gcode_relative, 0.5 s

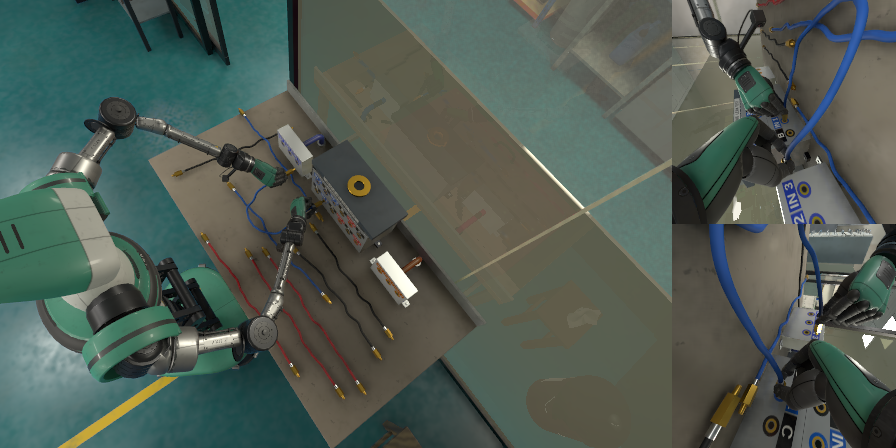R 650 -17 55, 80 -3 -59, 4 100 0, 0, tips 15 37 124, 16 58 125, 7 45 63, -10 43 56, -22 42 51. L 618 133 98, 81 2 -59, -1 100 1, 0, tips 15 -36 124, 16 -58 125, 7 -44 64, -10 -42 57, -22 -41 52. Base. Camera 297 -464 1354, 28 25 -93, 81 -57 9

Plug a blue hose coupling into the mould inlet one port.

T1 G91 G1 X10.1 Y-1.3 Z-0.6
